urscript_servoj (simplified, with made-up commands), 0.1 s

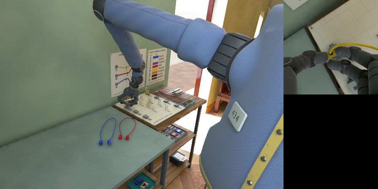R joints 111 39 123 102 35 -21 -54, 372 -990 57, 24 -43 -87, -97 -14 -20, 5, tips 0 -16 159, 15 17 160, -15 4 159. Torso joints 741. Base. Camera 399 286 684, -10 -91 -40, -100 9 5
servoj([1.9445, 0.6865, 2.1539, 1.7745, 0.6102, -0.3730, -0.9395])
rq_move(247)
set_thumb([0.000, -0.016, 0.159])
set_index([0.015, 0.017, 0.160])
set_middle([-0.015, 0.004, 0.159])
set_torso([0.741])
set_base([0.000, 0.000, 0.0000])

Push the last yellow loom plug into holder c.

servoj([1.9465, 0.7027, 2.1538, 1.7573, 0.6256, -0.3682, -0.9399])
rq_move(255)
set_thumb([0.000, -0.013, 0.157])
set_index([0.015, 0.011, 0.158])
set_middle([-0.015, 0.005, 0.159])
set_base([0.000, 0.000, -0.0004])
